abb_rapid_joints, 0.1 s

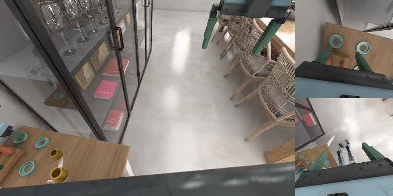R joints 138 46 -96 100 -64 104 -105, 430 -240 501, 0 -1 -100, -33 -94 1, 110. L joints 83 73 -97 73 -88 52 -15, 454 594 92, 17 1 -98, -25 -97 -5, 75. Torso joints 487. Base. Camera 131 -6 667, 65 -5 -75, -8 -100 0
T_ROB_R: MoveAbsJ [138.1,45.7,-96.1,99.9,-64.0,103.8,-104.7], vmax, fine, tool0;
T_ROB_R: g_MoveTo 110.0;
T_ROB_L: MoveAbsJ [83.5,72.8,-96.9,72.7,-88.2,52.1,-14.9], vmax, fine, tool0;
T_ROB_L: g_MoveTo 74.6;
Set_torso [487.2];
Set_base [0.0,0.0,0.0];

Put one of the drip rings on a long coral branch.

T_ROB_R: MoveAbsJ [138.1,45.7,-96.1,100.0,-64.0,103.8,-104.7], vmax, fine, tool0;
T_ROB_L: MoveAbsJ [79.2,67.0,-95.3,57.7,-80.8,49.4,-14.2], vmax, fine, tool0;
